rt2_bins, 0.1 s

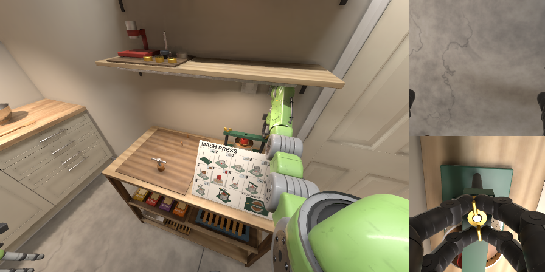R 568 -580 1067, 0 1 -100, -84 54 0, 0, tips 18 -9 146, 18 5 146, -18 10 147, -18 -5 146. L 421 539 957, 27 6 -96, -49 -85 -19, 126, tips 18 74 147, 18 -74 147, -18 -74 147, -18 74 147. Base. Head -20 39. Camera 113 -30 1562, 73 -26 -63, -34 -94 0

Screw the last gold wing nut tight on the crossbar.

0 128 129 128 127 129 125 255 128 128 128 128 128 128 128 128 128 128 128 129 128 128 128 128 128 128 0 128 128 128 128 128 128 128 128 128 128 128 128 128 128 128 128 128
